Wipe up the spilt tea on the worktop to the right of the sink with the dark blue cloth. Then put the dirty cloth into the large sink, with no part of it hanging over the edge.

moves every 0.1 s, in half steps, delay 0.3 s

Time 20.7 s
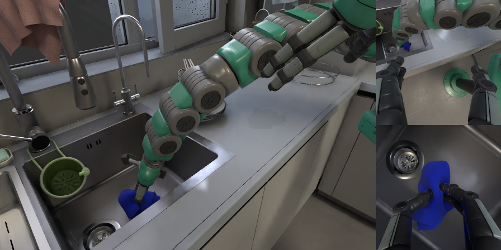C532 R461638369461592504511500599010t500484644i512510646m488513644e538536378 L550526334486582555593493535126t500575645i512426647m488426647e613449266

hold
hold
R499500502
hold
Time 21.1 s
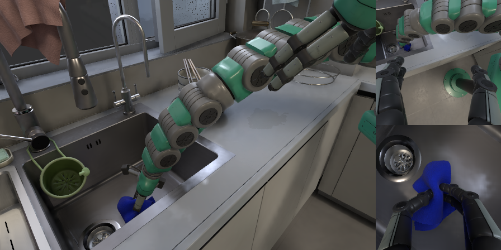C532 R460643368459591504510500599010t500484644i512510646m488512644e537542379 L550526334486582555593493535126t500575645i512426647m488426647e613449266

hold
R500498500t500520491
R500494500t500511495i500492496m500497499
R500492500t500493500i500511500m500512502
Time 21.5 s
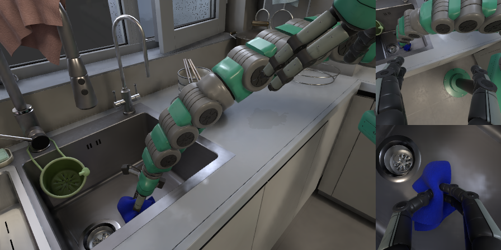C532 R460643369459591504510500599010t500484644i512510646m488512644e537542379 L550526334486582555593492535126t500575645i512426647m488426647e613449266

R500494500t500481501i500523500m500522502
R500494500t500479501i500525500m500522502
R500490500t500481500i500520499m500517500
R503474499500498500500t500493500i500509500m500506500
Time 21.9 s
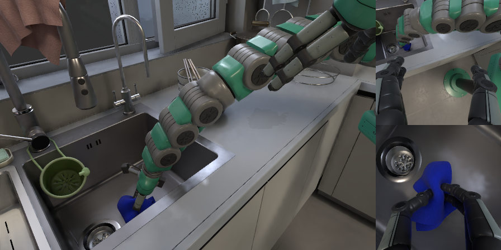C532 R460642369459591504510500599027t500477645i512519647m488522646e537540379 L550526334486582555593492535126t500575645i512426647m488426647e613449266

R507456500500496500500t500499500i500502500m500501500
R511430498502494501500t500502500
R517408497503494499500t500502500m500499500
R521394494503492499500i500499500
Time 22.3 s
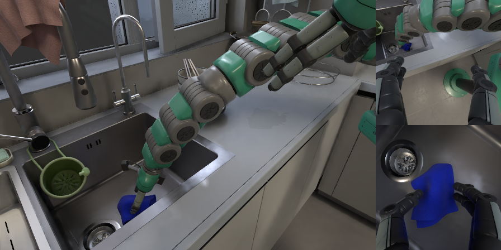C532 R460638369459591503509501600059t500461645i512537646m488537646e538538379 L550526334486582555593492535126t500575645i512426647m488426647e613449266

R522388493501490498500e537410491
R522386493501490498500
R525388495501490498500
R527392492501488498500
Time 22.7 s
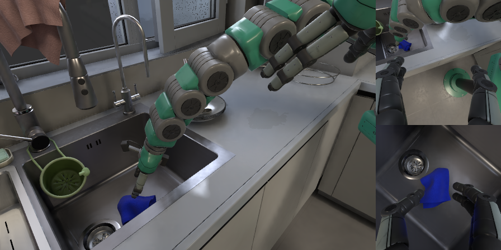C532 R464618368457590502504499600056t500463645i512536647m488536646e543522376 L550526334486582555593492535126t500575645i512426647m488426647e613449266

R524386492498488499500
R523388494498488499500
R525390495498488499500
R527398496499490497500
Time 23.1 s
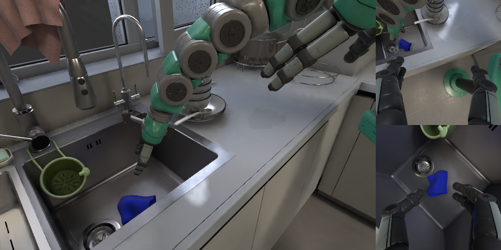C532 R469595367457590499496499600056t500463645i512536647m488536646e552503374 L550526334486582555593492535126t500575645i512426647m488426647e613449266

R522404496499490497500
R516428494
R509452497501496498500
R506478499501496498500
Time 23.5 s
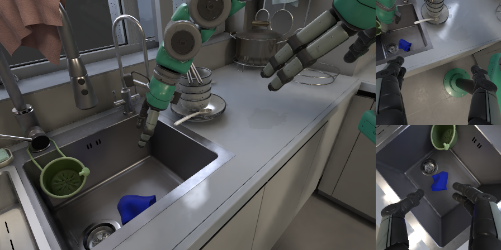C532 R474573366457590495488500599056t500463645i512536647m488536646e561485374 L550526334486582555593492535126t500575645i512426647m488426647e613449266

hold
R500500500498500499500
hold
hold
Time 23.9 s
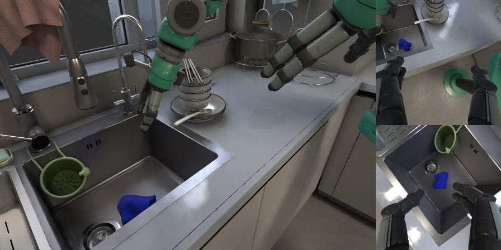C532 R476564365457590494485500599056t500463645i512536647m488536646e565478374 L550526334486582555593492535126t500575645i512426647m488426647e613449266

hold
hold
hold
hold
